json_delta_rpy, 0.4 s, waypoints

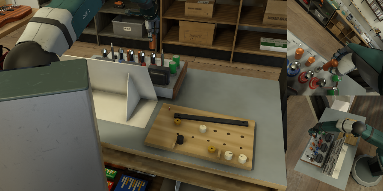R 697 -402 221, -1 0 -100, 84 -55 -1, 23, tips 15 28 124, 24 66 125, 6 66 125. Base. Camera -492 -138 767, 80 -14 -59, -20 -98 -3

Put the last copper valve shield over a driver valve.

{"arm": {"position": {"x": 8.2, "y": -0.3, "z": -30.2}, "rotation": {"roll": -0.5, "pitch": -0.6, "yaw": 0.5}, "grip": 0.09, "thumb": {"thumb_x": 1.1, "thumb_y": 8.2, "thumb_z": -2.4}, "index": {"index_x": -0.8, "index_y": -5.0, "index_z": -1.1}, "middle": {"middle_x": -0.1, "middle_y": -4.0, "middle_z": -1.2}}, "base": {"forward": -0.1, "left": 0.0, "turn_left": 0.0}}
